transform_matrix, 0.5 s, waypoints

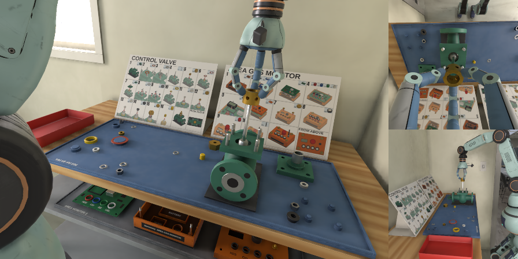R 410 -199 1125, 0 1 -100, 49 87 1, 33, tips 0 -25 146, 22 13 146, -21 12 146. Base. Camera -106 -242 1238, 86 30 -41, 36 -93 6
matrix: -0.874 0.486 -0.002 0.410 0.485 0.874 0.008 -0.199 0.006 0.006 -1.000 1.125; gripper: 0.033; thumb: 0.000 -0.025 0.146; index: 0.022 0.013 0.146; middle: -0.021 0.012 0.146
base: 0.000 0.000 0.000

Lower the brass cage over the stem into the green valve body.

matrix: -0.874 0.486 -0.007 0.410 0.486 0.874 0.004 -0.198 0.007 0.000 -1.000 1.048; gripper: 0.019; thumb: 0.000 -0.010 0.140; index: 0.001 0.002 0.136; middle: 0.000 0.000 0.136
base: -0.001 0.000 0.000
